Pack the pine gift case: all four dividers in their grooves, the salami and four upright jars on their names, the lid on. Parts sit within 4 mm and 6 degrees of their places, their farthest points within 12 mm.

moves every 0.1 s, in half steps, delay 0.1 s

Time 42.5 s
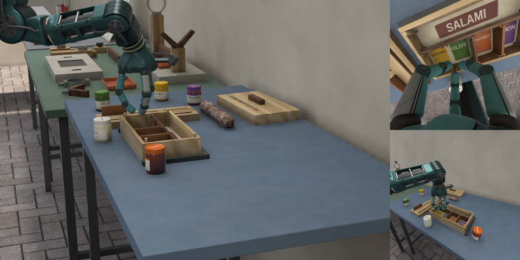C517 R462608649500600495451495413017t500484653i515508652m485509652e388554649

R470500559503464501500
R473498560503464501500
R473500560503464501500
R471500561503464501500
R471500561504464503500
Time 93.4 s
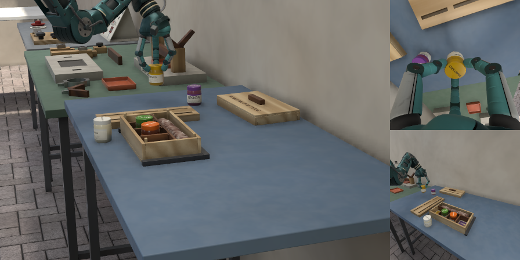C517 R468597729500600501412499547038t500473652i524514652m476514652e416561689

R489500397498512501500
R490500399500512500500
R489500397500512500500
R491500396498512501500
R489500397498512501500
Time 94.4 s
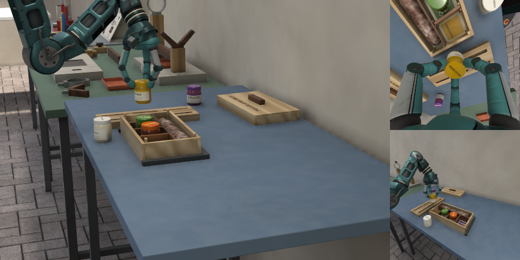C517 R463597672499600501424499565038t500473652i524514652m476514652e402575658

R491512428
R494514451497502499500
R498512474i485490493m515490492
R500508491i485490493m515490492
R501504497i485490493m515490493
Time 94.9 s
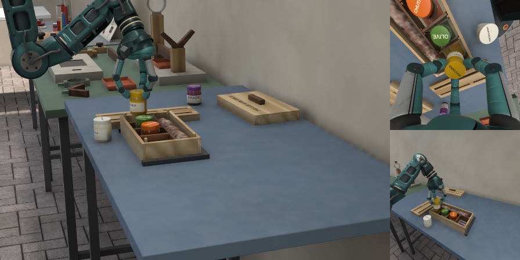C517 R461600657500600500427499568038t500473652i524514652m476514652e395576651

Ri485490493m515490493
Ri485490493m515490493
Ri485490493m515490493
Ri485490493m515490493
R500508500i485490493m515490493
R499520498502500499500i485490493m515490493
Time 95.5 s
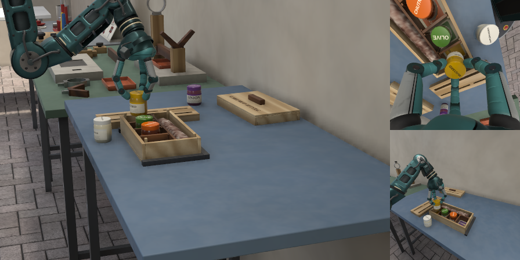C517 R462601657500600500427500568038t500473652i524514652m476514652e394576651

R499534498i485490493m515490493
R499542498i485490493m515490493
R500540500i485490493m515490493
R500532500i485490493m515489493
R500520500i485490493m515489493
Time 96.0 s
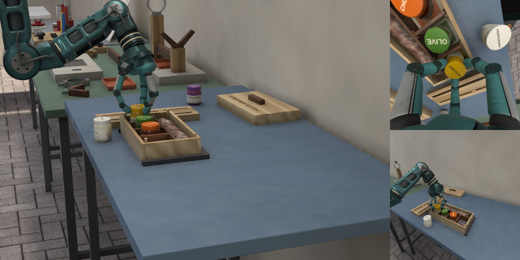C517 R461611656500600501427499568038t500473652i524514652m476514652e390576650

R500510500i486490493m514489493
Ri486490493m514489493
Ri486490493m514489493
Ri486490493m514489493
Ri486490493m514489493
Rt500510496i489492495m511492495
Rt500503499i496497499m504497499
Rt500499500i501500500m499500500
Rt500499500
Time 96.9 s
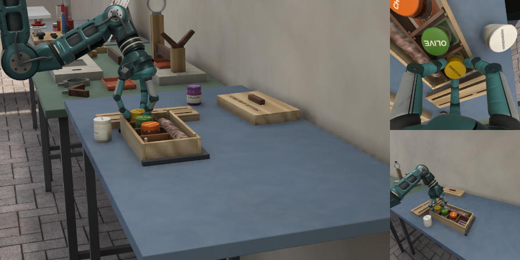C517 R462613656500600501427500568039t500472652i524514652m476514652e389576649

Rt500498500i501501500m499501500
Rt500498500i502501500m498501500
Rt500494500i505503500m495503500
Rt500494500i505503500m495503500
hold
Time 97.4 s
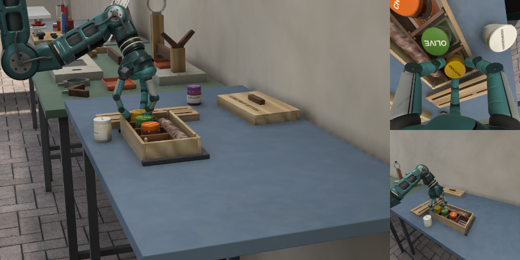C517 R461613656500600501427500568047t500468652i527516652m473516652e389576649

hold
R500498500
R500488500
R502478504
R509468522499498498500
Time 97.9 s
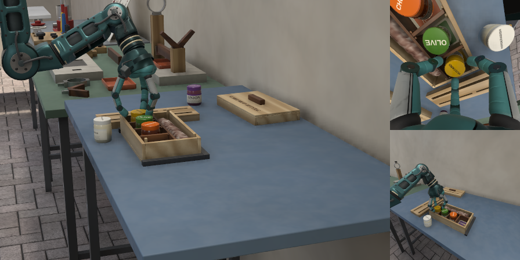C517 R461611657500600501427500568055t500464652i531518652m469518652e389576650

R519464544500494500500
R529474568500486500500
R538488584500478500500
R542496593501474502500
R542498593501474502500
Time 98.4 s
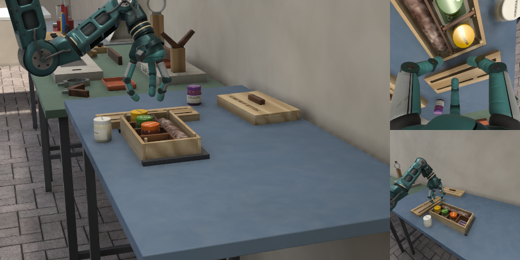C517 R469605673500600500419500558055t500464652i531518652m469518652e399575655

R542498593500474500500
R540498594502474499500
R540500594502474499500
R542500593502474499500
R542500593502474499500
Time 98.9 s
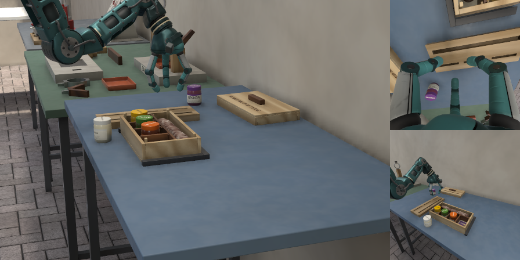C517 R480604699500600500407500536055t500464652i531518652m469518652e413571667

R542500593500474500500
R540500594500474500500
R540500594502474499500
R540504590502476499500
R539506583502478499500
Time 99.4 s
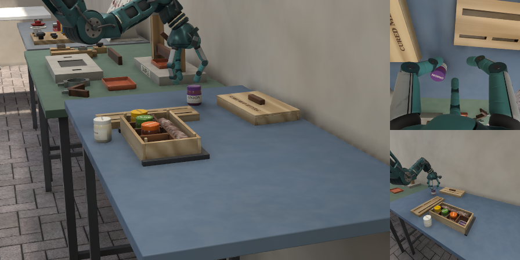C517 R491605726499600499401499512055t500464652i531518652m469518652e425560683

R531508567502486499500
R521510548502494499500
R511510526
R506506511
hold
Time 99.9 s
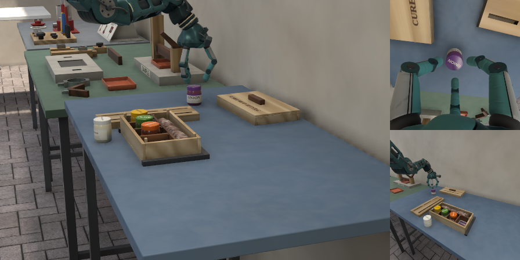C517 R497607740499600499400499503055t500464652i531518652m469518652e433548694

hold
R500512500
R500524500
R501532502
R501534502
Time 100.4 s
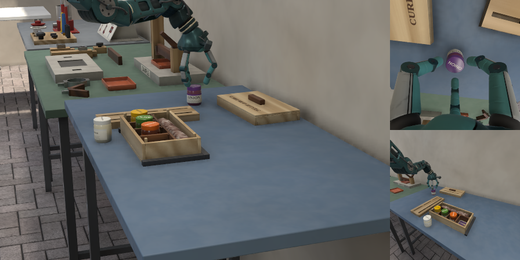C517 R497611740499600500400499503055t500464652i531518652m469518652e433548694

R499524503
R498512501
R500504500
hold
hold
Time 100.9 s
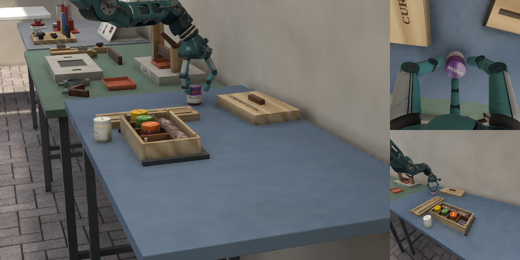C517 R497615740499600500400499503055t500464652i531518652m469518652e433547695

hold
Rt500505500i496498500m504498500
hold
Rt500505500i496498500m504498500
Rt500505500i496498500m504498500
Rt500505500i496498500m504498500
Rt500505500i499500500m504498500
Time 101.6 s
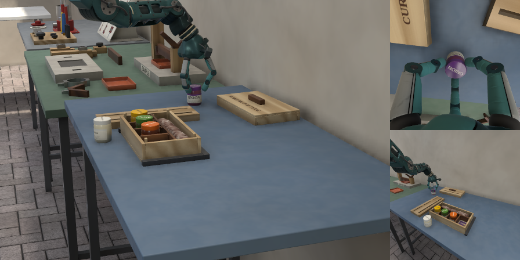C517 R497615740499600500400499503045t500470652i527516653m473515652e433547695

Rt500499500m504498500
Rt500501499i498499499m501499499
Rt500507498i491495497m507496497
Rt500512496i485492494m512493495
Rt500514495i482489493m516491493
hold
R500492500i483490493
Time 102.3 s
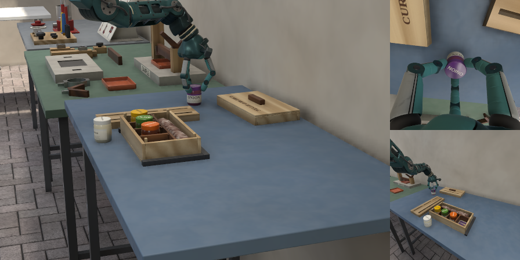C517 R497615740499600500400499503038t500473652i525514652m477513652e433547695

R500480500
R500458500
R499430498
R497416481500504500500
R492418455500510500500
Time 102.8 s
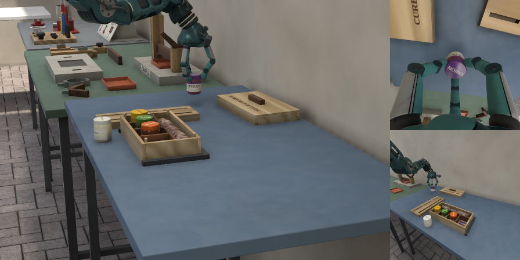C517 R497604740500600500400500503038t500473652i525514652m477513652e433548694

R486442426500516500500
R484470405498518501500
R483492394499516503500
R482500389499516503500
R481500390498518501500
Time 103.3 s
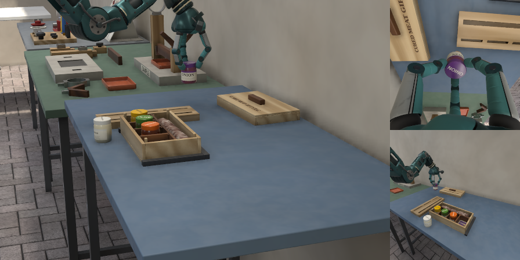C517 R493593716500600501402499517038t500473652i525514652m477513652e428558683

R480500393498518501500
R482500392500518500500
R483500394500518500500
R482500392498516501500
R482500392498516501500
